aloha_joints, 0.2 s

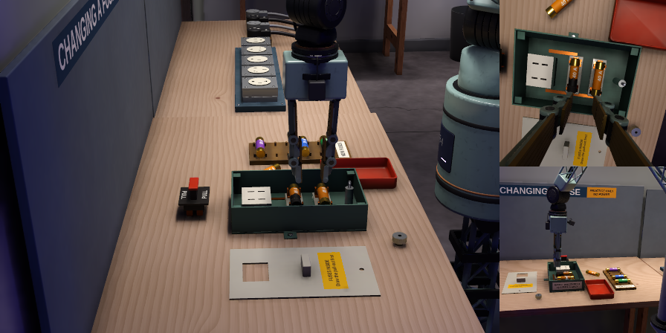R joints -43 34 108 1 37 -48, 564 502 125, 1 2 -100, -100 0 -1, 41. Torso joints 227. Camera 703 1812 756, -1 -90 -43, -100 2 -2
[-0.751, 0.598, 1.881, 0.014, 0.645, -0.830, 0.23, 0.227]

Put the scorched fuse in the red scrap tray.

[-0.741, 0.597, 1.899, -0.001, 0.646, -0.829, 0.23, 0.227]
